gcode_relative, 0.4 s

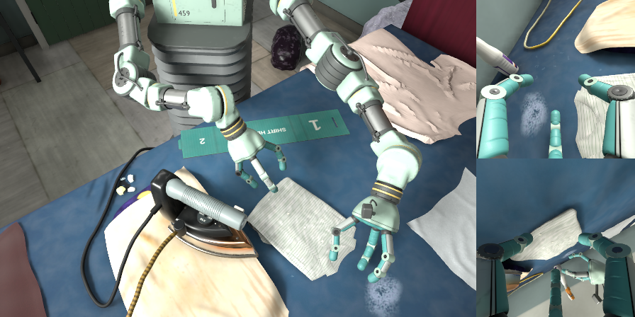R 583 241 71, 34 57 -75, 6 78 62, 81, tips 0 -49 147, 42 24 146, -41 24 146. L 791 430 74, 76 -33 -56, -30 -94 14, 81, tips 0 49 147, 42 -24 147, -42 -25 147. Base. Camera 1056 207 780, -60 -6 -80, -8 100 -1

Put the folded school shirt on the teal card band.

T1 G91 G1 X12.0 Y10.1 Z-14.8 A3.2 B-2.0 C-4.0 S81.8
T2 G91 G1 X-10.2 Y-13.0 Z-15.1 A0.0 B0.0 C0.0 S81.4
